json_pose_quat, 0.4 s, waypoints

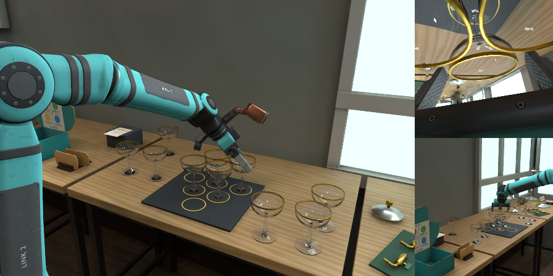R 760 24 114, 50 -38 -78, 60 80 0, 110. Camera 6 -567 540, 66 66 -34, 71 -70 1
{"arm": {"position": [0.760, 0.024, 0.114], "rotation": [0.315, 0.299, 0.894, -0.106], "gripper": 0.110}}

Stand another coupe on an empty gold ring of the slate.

{"arm": {"position": [0.746, 0.023, 0.148], "rotation": [0.314, 0.296, 0.896, -0.105]}}
